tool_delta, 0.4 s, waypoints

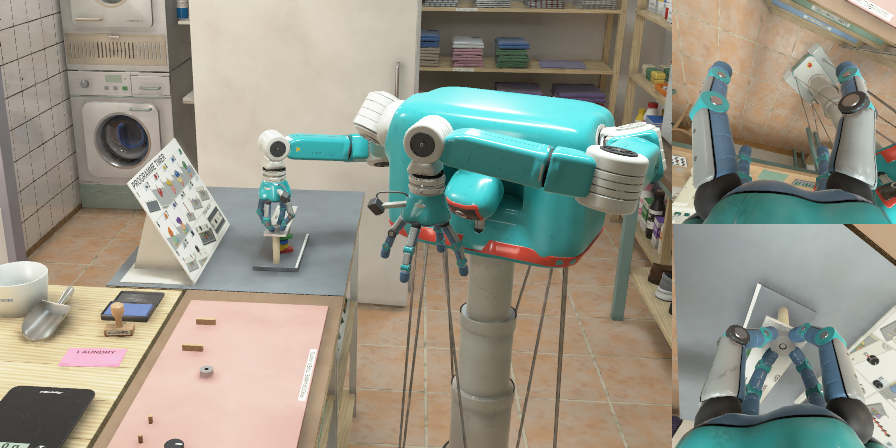R -153 782 2044, 0 100 0, -91 0 41, 22, tips 0 -18 122, 16 0 121, 0 17 122, -19 0 122. L 151 573 1333, 0 100 0, -86 0 51, 126, tips 0 73 123, 73 0 123, 0 -73 123, -73 0 123. Base. Camera 902, 0 35 93, 100 0 0

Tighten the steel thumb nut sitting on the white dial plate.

R500501498499500605485t500512494i484500491m500482490r519500489 L500500500500500500500 B500500500
